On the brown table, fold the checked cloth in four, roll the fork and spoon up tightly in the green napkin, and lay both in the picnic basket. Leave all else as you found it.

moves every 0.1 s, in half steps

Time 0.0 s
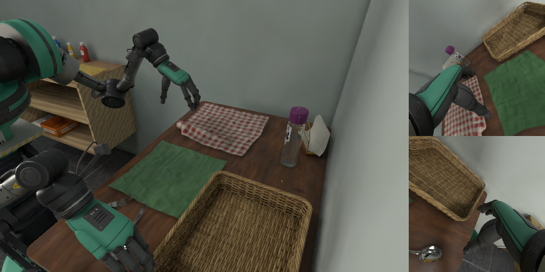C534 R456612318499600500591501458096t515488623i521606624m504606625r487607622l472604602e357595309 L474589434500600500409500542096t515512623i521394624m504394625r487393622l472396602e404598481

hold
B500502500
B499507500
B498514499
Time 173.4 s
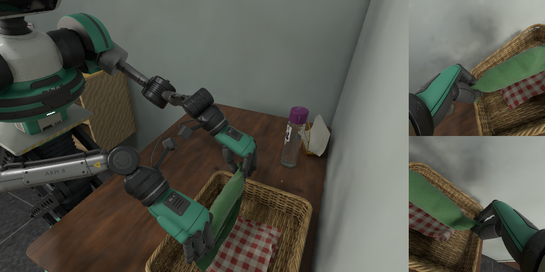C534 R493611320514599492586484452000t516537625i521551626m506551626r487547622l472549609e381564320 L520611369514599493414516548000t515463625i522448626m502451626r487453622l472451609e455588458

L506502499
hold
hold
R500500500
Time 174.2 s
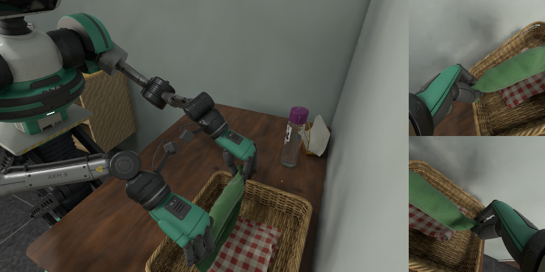C534 R492614321514599493586485452000t516537625i521551626m506551626r487547622l472549609e381565320 L519614370513599493413515548000t515463625i522448626m502451626r487453622l472451609e454589459

R475546517505500509500 L471546514504500507500
R474554515506500510500 L471552514506500510500
R476554514506500510500 L476552514504500511500
R480552514507500512500 L478552510504502511500
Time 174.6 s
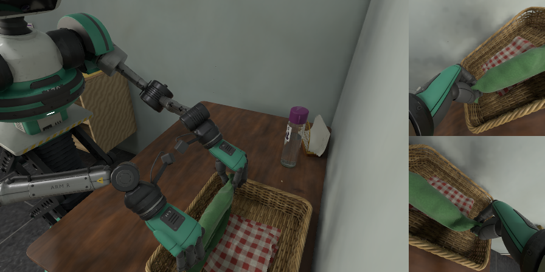C534 R487625324506600497587493451000t516537625i521551626m506551626r487547622l472549609e379569320 L513625373506600496413508548000t515463625i522448626m502451626r487453622l472451609e452593461

R485550511507500512500e506510506 L483552510507502512500
R489548509505500509500e506508506 L488546507506500510500
R490542506503500505500 L491544505
R493534504 L492534502501500502500
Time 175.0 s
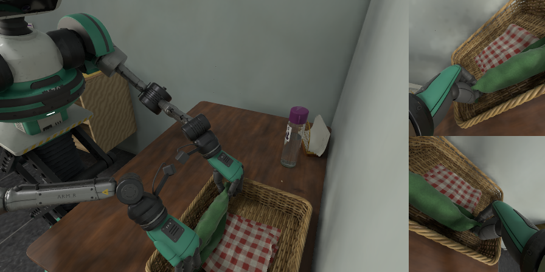C534 R484635326501600500587499451000t516537625i521551626m506551626r487547622l472549609e379571321 L511635374500600499413501549000t515463625i522448626m502451626r487453622l472451609e450596462

R495526503501500502500 L492526502
R497514502 L497512502
R498504501 L498506501
L500500500
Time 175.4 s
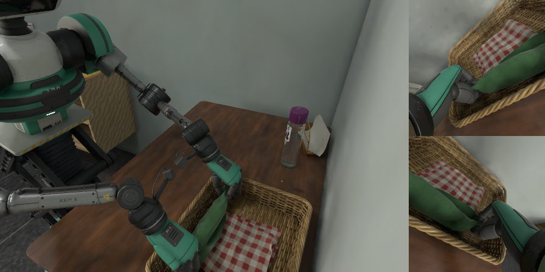C534 R483638326500600500587500451000t516537625i521551626m506551626r487547622l472549609e379573322 L510638374500600499413501549000t515463625i522448626m502451626r487453622l472451609e449597462

hold
hold
Rt503535483i498482492m499492495r500503500l499502501 Lt505465482i498519491m502509494r500497500l500497500
Rt501514493i499499498m498505498r499511501l498510501 Lt502486494i499502498m501494499r500492500l498487501
Rt499491499i500515500m498514499r499520501l499522501 Lt501509499i500486500m501481500r500481501l499481501
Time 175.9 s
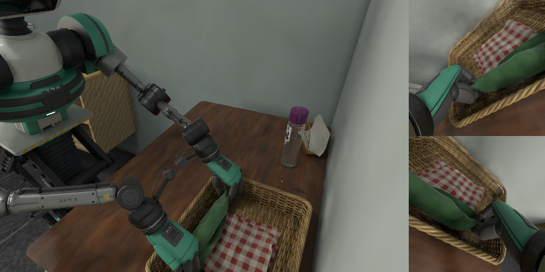C534 R483638326500600500587500451000t516539624i521554626m505555625r487554622l471556610e379573322 L510638374500600499413501549000t514460624i521445626m502445626r487447622l471443610e449597462

Rt499483500i500519499m499516500r500520500l501523500 Lt501518500i501483500m502481499r500479500l500481500
Rt499479501i500519499m499516501r501513499l502514499 Lt501522501i500481499m502485499l501489499
Rt500490501i500510500r501507499 Lt500511500i500491499r500492499l501493499
Ri500503500m500504500l500501499 Lt500503500l501496499
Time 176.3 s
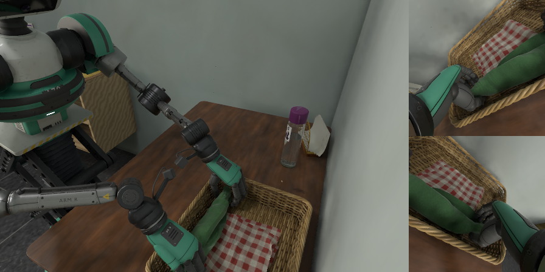C534 R483638326500600500587500451038t515520624i521573625m504573625r488572622l473574610e379573322 L510638374500600499413501549038t515480624i521427625m504427625r487428622l472427609e449597462

Rt500501500r500502500
Ri500499500 Lt500499500
hold
R500488500 L500488500m500501500
R502470499 L502470499
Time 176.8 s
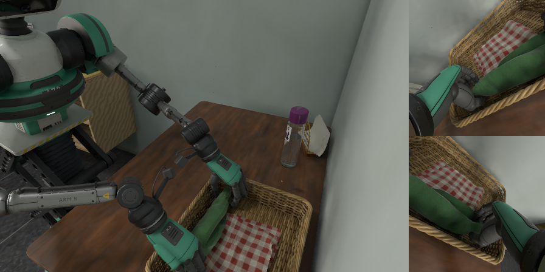C534 R484636326500600500587500451036t515521624i521572625m504573625r488573622l472575609e379573322 L510636374500600499413501549037t515479624i521427625m504428625r487427621l472425609e449597462

R503450498 L503450498e515480498
R503436498 L503436498e519476496
R502426499 L502426499e519476494
R498422501 L500422500
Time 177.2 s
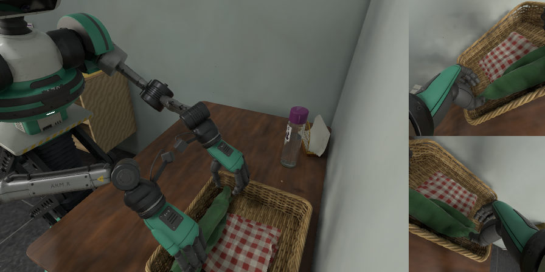C534 R484623326500600500587500451036t515521624i521572625m504573625r488573622l472575609e379568320 L511623374500600499413501549036t515479624i521427625m504428625r487427621l472425609e452593461

R482424508499500498500 L483424510
R457430522499498498500 L459430521499498498500
R430444535498498497500e446478466 L432444534
R413460545498498497500 L413458545500498496500
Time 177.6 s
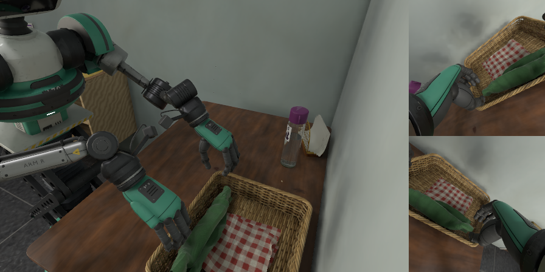C534 R474610331503600499587497452036t515521624i521572625m504573625r488573622l472575609e373563315 L501609379502600498412502548036t515479624i521427625m504428625r487427621l472425609e453592465

R403470548498498497500 L402470551500498496500
R401474552498498497500 L401474552498498497500
R401476552498496497500 L401474549498498497500
R401476552498496497500e437484483 L401474549501498497500e487514537
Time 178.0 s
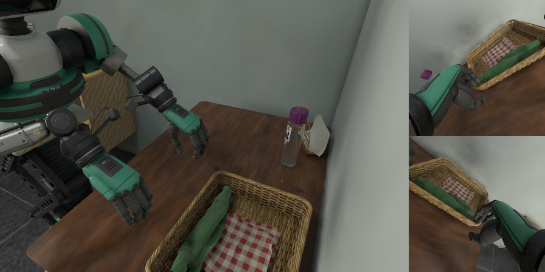C534 R454604341507600497588493454036t515521624i521572625m504573625r488573622l472575609e358562310 L481604389506600496412507547036t515479624i521427625m504428625r487427621l472425609e449598475

R411476546498498497500 L410476544501498497500
R427480537 L427480537499498498500
R452490525500498500500 L452490525500498500500
R479496512 L479496512
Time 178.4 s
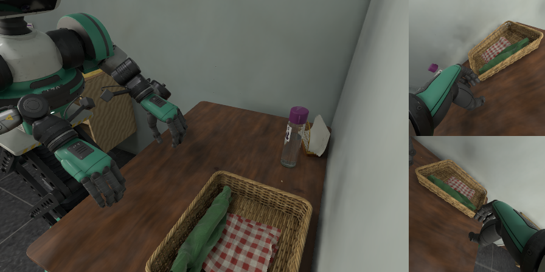C534 R442600348509600496588490454036t515521624i521572625m504573625r488573622l472575609e348559307 L468600395508600496411509545036t515479624i521427625m504428625r487427621l472425609e447600480

hold
hold
hold
hold
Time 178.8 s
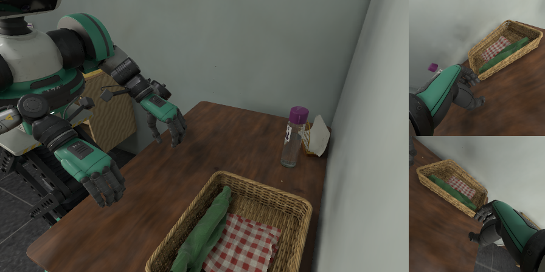C534 R441600348508600496589491455036t515521624i521572625m504573625r488573622l472575609e348559307 L468600396507600496411508545036t515479624i521427625m504428625r487427621l472425609e447600480

hold
hold
hold
hold
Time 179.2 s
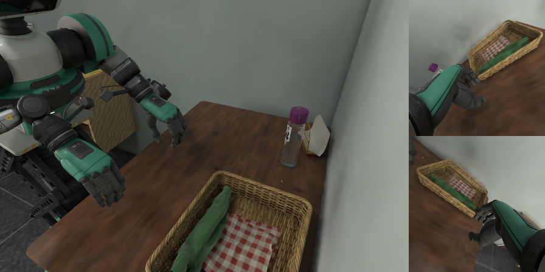C534 R441600348508600496589491455036t515521624i521572625m504573625r488573622l472575609e348559307 L468600396507600497411508545036t515479624i521427625m504428625r487427621l472425609e447600480

hold
hold
hold
hold
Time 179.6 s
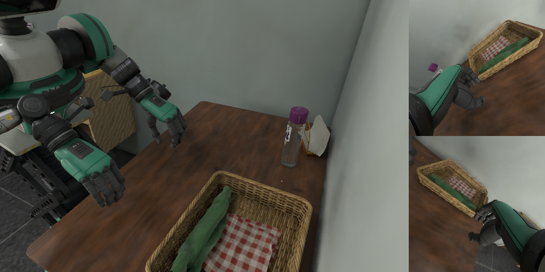C534 R441600348508600496589491455036t515521624i521572625m504573625r488573622l472575609e348559307 L468600396507600497411508545036t515479624i521427625m504428625r487427621l472425609e447600480

done
